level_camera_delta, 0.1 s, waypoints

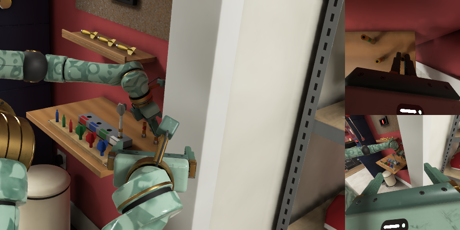R -2 353 658, 1 17 99, 100 0 -1, 110. L 1 573 1198, 39 90 20, 46 0 -89, 11. Base. Camera 616, 4 39 92, 100 -9 0

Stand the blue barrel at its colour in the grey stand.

R500500500 L500480500500500500489 B500500500
